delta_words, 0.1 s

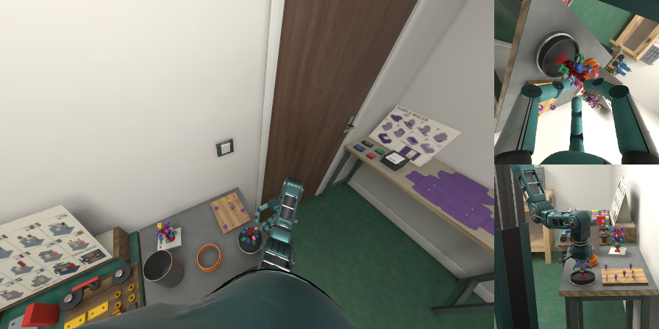R 64 745 326, -66 65 -38, -55 -76 -33, 26, tips 0 -21 152, 19 11 153, -19 11 152. Base. Head 20 47. Camera 880, 0 73 68, 100 0 0

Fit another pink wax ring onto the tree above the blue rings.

R left 2 away 10 tipaway 6 ccw 4 tipright 3 open 1t500500500i500500500m500500500 B500500500 E501501
